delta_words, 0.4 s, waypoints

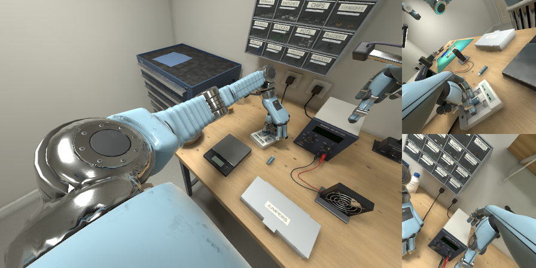R 414 211 286, 0 100 0, 73 0 68, 108, tips 16 23 126, 25 155 127, 7 155 127, -11 156 122, -28 156 103. L 303 449 405, -8 99 15, -53 -17 83, 24, tips 16 -69 127, 25 -110 127, 7 -111 126, -9 -63 72, -21 -61 63. Camera 485, 0 75 66, 100 0 0

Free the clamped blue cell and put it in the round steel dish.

R right 1 L right 2 down 2 near 4 tipaway 1 tipleft 1 close 8t500494500i500502499m500503501r500500494l501500495
